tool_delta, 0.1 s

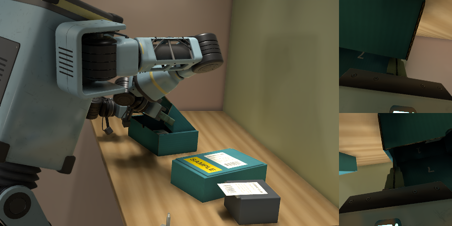R 35 523 1777, 72 54 42, -52 2 86, 2. L -66 543 1968, 87 13 48, -49 -1 87, 2. Base. Camera 1444, 2 27 96, 100 -7 0

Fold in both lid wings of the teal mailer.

R500500499498500499498 L502500502499502501498 B500500500
